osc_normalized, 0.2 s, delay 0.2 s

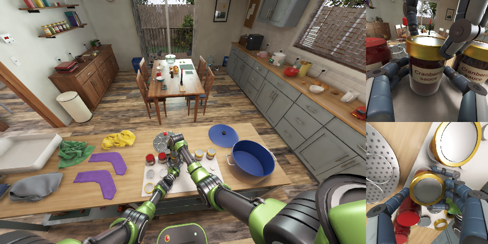R 613 2 974, -10 -6 -99, -83 -55 12, 69, tips 0 -43 145, 12 43 147, -12 43 147. L 602 2 919, 99 -11 -13, -11 -99 0, 66, tips 0 40 144, 12 -42 147, -12 -43 147. Base. Camera 115 -9 1834, 70 -8 -71, -11 -99 0

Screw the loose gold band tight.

[0.024, 0.012, 0.091, 0.044, -0.032, 0.375, -0.21, 0.000, 0.000, 0.000, 0.000, 0.000, 0.000, 0.000, 0.000, 0.000, -0.204, 0.044, 0.038, -0.001, 0.003, -0.064, -0.23, 0.000, 0.014, 0.003, 0.000, 0.000, 0.000, 0.000, 0.000, 0.000, 0.000, 0.000, 0.000]
